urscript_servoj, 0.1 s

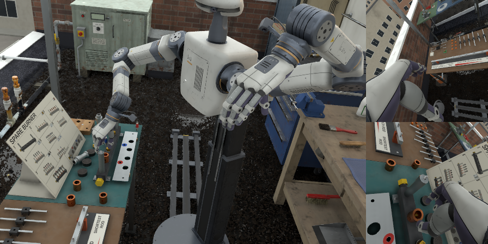R joints 48 52 -84 119 21 -58 62, 459 -146 966, 0 0 -100, 94 34 0, 28, tips 15 17 124, 15 76 125, 7 43 70, -10 41 62, -22 40 56. L joints 40 125 -14 94 125 -79 -5, 348 534 1495, 0 0 -100, -100 0 0, 96, tips 15 12 123, 21 -106 124, 4 -106 125, -13 -107 122, -28 -104 102. Torso joints 880. Base. Camera 799 984 1832, -47 -72 -52, -87 49 10
servoj([0.8430, 0.9057, -1.4661, 2.0786, 0.3691, -1.0127, 1.0841]) # right
rq_move(181) # right
set_thumb([0.015, 0.017, 0.124]) # right
set_index([0.015, 0.076, 0.125]) # right
set_middle([0.007, 0.043, 0.070]) # right
set_ring([-0.010, 0.041, 0.062]) # right
set_little([-0.022, 0.040, 0.056]) # right
servoj([0.6900, 2.1826, -0.2410, 1.6356, 2.1809, -1.3803, -0.0852]) # left
rq_move(0) # left
set_thumb([0.015, 0.012, 0.123]) # left
set_index([0.021, -0.106, 0.124]) # left
set_middle([0.004, -0.106, 0.125]) # left
set_ring([-0.013, -0.107, 0.122]) # left
set_little([-0.028, -0.104, 0.102]) # left
set_torso([0.880])
set_base([0.000, 0.000, 0.0000])

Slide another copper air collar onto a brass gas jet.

servoj([0.8948, 0.8654, -1.4482, 2.0256, 0.4513, -1.0178, 1.0325]) # right
rq_move(179) # right
set_thumb([0.014, 0.016, 0.124]) # right
set_index([0.015, 0.077, 0.125]) # right
set_middle([0.006, 0.044, 0.073]) # right
set_ring([-0.010, 0.041, 0.064]) # right
set_little([-0.022, 0.040, 0.058]) # right
servoj([0.6873, 2.1819, -0.2397, 1.6340, 2.1808, -1.3801, -0.0856]) # left
set_base([0.000, 0.000, 0.0003])
